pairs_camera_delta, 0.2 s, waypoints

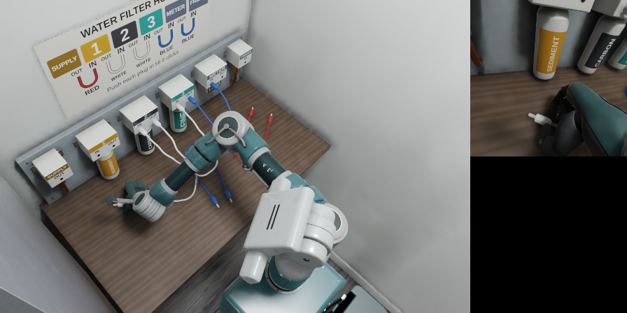R -369 155 1208, -51 53 68, -14 -83 54, 13, tips 17 27 106, 17 67 108, 6 43 74, -10 40 66, -21 39 60. Base. Camera 1916, 9 -55 -83

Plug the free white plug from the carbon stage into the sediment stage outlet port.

position x=-6 y=+8 z=+9 rotation rx=+0.2 ry=+0.0 rz=+0.6 grip=+1 thumb thumb_x=+0 thumb_y=+0 thumb_z=+0 index index_x=+0 index_y=+0 index_z=+0 middle middle_x=+0 middle_y=+0 middle_z=+0 ring ring_x=+0 ring_y=+0 ring_z=+0 little little_x=+0 little_y=+0 little_z=+0
